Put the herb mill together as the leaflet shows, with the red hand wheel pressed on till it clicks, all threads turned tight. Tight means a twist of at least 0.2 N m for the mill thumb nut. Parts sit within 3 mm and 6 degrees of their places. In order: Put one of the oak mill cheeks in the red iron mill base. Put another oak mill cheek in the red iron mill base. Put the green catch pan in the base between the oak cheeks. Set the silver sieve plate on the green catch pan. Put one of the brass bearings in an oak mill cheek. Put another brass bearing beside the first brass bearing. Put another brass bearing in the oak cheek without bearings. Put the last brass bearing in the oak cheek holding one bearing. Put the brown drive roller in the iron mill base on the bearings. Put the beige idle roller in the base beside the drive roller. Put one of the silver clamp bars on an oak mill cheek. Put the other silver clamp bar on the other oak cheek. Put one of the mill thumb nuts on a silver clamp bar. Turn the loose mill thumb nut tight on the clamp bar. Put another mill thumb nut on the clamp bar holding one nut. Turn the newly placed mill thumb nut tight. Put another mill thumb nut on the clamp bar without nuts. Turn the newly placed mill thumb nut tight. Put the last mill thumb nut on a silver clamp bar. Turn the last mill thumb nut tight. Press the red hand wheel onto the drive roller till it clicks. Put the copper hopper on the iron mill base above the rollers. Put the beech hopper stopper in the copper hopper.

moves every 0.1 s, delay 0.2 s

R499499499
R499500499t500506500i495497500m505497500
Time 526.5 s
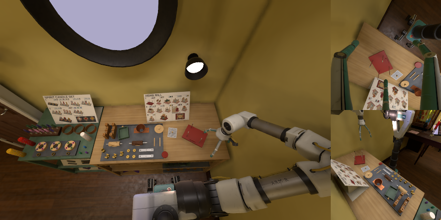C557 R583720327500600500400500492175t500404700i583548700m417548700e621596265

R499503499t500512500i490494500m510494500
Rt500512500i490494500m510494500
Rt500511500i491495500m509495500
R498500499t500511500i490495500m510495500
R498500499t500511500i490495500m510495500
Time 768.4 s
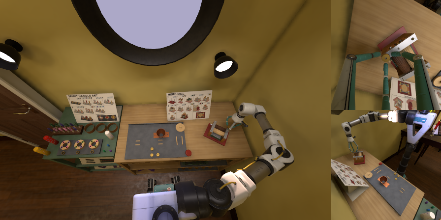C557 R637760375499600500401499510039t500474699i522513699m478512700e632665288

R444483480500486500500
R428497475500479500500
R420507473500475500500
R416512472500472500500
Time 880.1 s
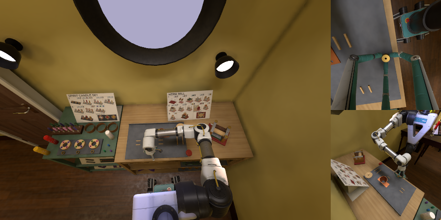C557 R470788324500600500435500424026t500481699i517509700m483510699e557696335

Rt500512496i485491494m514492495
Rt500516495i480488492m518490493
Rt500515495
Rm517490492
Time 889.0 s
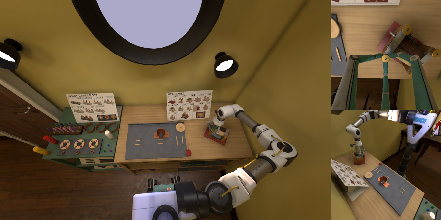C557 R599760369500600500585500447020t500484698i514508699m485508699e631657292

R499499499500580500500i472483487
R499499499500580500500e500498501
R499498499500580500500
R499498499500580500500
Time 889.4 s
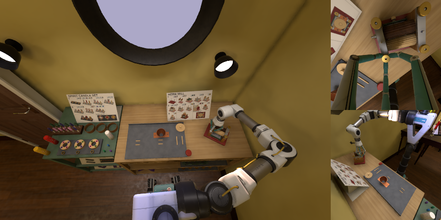C557 R599761369500600500517500401020t500484698i514508699m485508699e631657292

R499499499500579500500
R499499499500579500500
R499499499500580500500
R499499499500580500500t500519494i474485489m524484489
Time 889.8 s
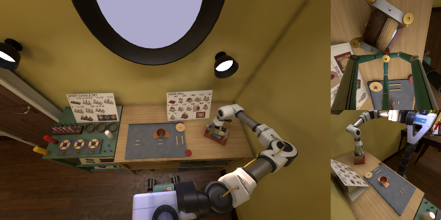C557 R599760369500600500438500422020t500484698i514508699m486508699e631656292

R499499499500580500500t500521493i471483487m527483487e500499500
R499499499500580500500
R499499499500580500500
R499499499500580500500i472484487
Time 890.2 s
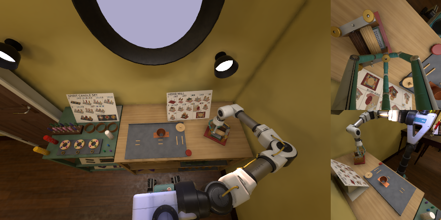C557 R599761369500600500400500494020t500484698i514508699m486508699e631657292

R499499499501576500500
R499499499501556500500
R499499499500533500500
R499499499500515500500
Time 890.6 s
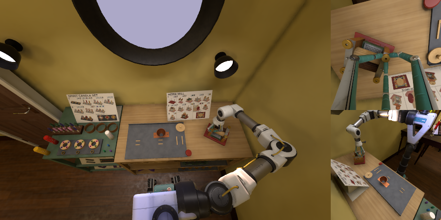C557 R599761369500600500429500571020t500484699i515508699m486508698e631657292

Rt500514496i479489492m518487493
hold
Rt500517495i476487490m521486491
Rt500519493i474486488m524485489
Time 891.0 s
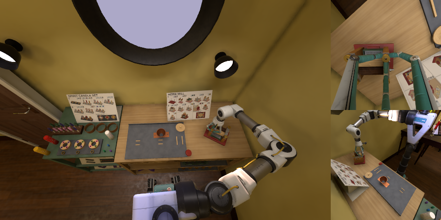C557 R599761369500600500452500588020t500483699i515508699m486508699e631657292

R499499499500499500500t500515495i480489492m519488492
R499499499500497500500t500505499i493496498m506496498
R499499499500492500500t500499500i501500500m499500500e500497501
R499499499500473500500t500498500i501501500m499501500
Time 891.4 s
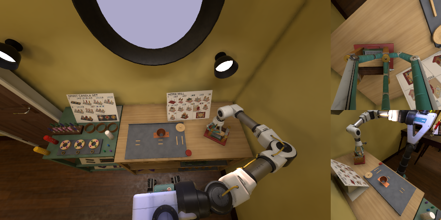C557 R599761369500600500452500588020t500483699i514508699m486508699e631657292

R499499499500451500500t500498500i501501500m498501500
R499499499500434500500t500498500i502501500m498501500
R499499499500425500500t500497500i503501500m497502500
R499498498501422500500
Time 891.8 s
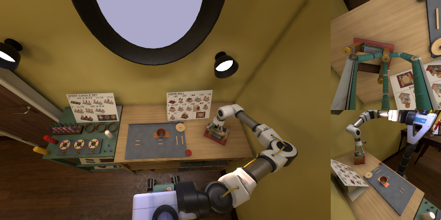C557 R599760369500600500428500570026t500480699i516510699m483509699e631656292

R499498499501421499500i503501500e500500500
R499498499501421499500t500499500m499501500
R499499499500421499500
R499499499500420499500
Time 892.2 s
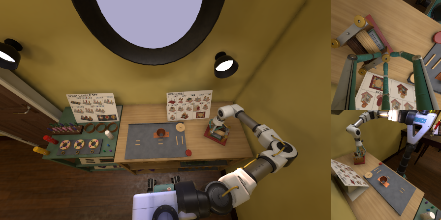C557 R599761369500600501400500495032t500477699i520511699m480511699e631657291

R499499498500420499500e500499501
R499498498500420500500
R498498498500421500500
R498498499500421500500
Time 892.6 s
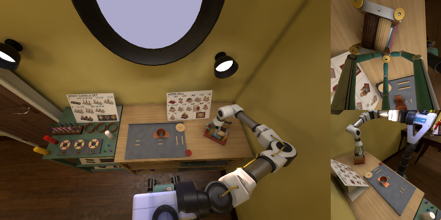C557 R599761369500600500437500422033t500477699i520511699m480511699e631657292

R499499499500421499500
R499499499501420499500
R499498499501420500500e500501500
R499498498500420500500
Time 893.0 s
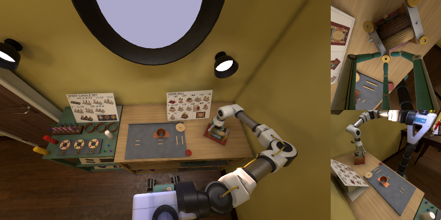C557 R599761369500600500515500401034t500477699i520511699m480511699e631656292

R499498498500421500500
R499499499500421499500
R499499499500421500500e500501500
R499498499500420500500
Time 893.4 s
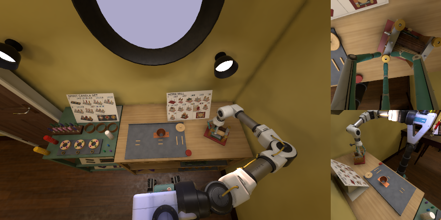C557 R599761369500600500584500446034t500477699i520511699m480511699e631657291

R499498499500420500500
R499498499501420500500e500498501
R499498499501420499500
R499498499501421499500
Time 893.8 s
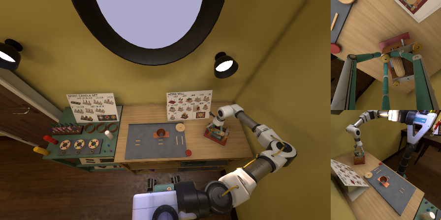C557 R599761369500600500596500527034t500477699i520511699m480511699e631657292

R499499498500421499500
R499499498500421499500
R499499499500424500500
R498498499500443500500
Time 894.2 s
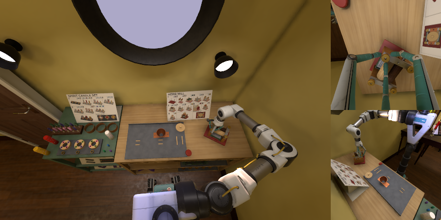C557 R599761369500600501554499584034t500477699i520511699m480511699e631656291

hold
hold
hold
hold
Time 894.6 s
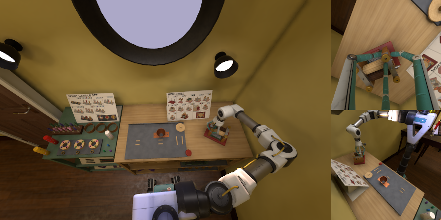C557 R599761369500600501488499599034t500477699i520511699m480511699e631657291

hold
R499499498500501500500t500502500i498499500m502499500
R499498498500503500500t500504500i496498500m504498500
R499498498500507500500i496498500
R499498498500515500500t500504500i496498500m504498500
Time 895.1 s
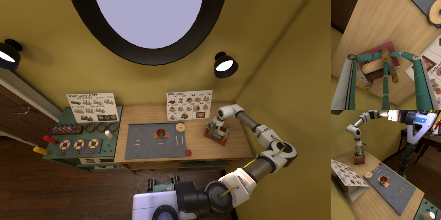C557 R599761369500600501486499599032t500478699i520511699m481511699e631657291

R499498499500535500500t500504500i496498500m503498500e500499500
R499499499500556500500t500505499i493496498m507496498
R499498499500572500500t500514495i480489492m519489492
R499499499500580500500t500523490i469484485m530482485e500500500
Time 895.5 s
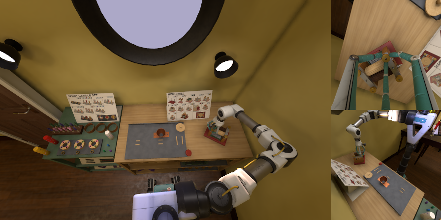C557 R599761369500600501507499600024t500482699i516509700m484509699e632657291

R499498499500583500500t500522491i470485486m528483487
R499498499500584500500
R499498499500584500500t500523491i467484484m529481485e500500500
R499498499500585501500m530480485
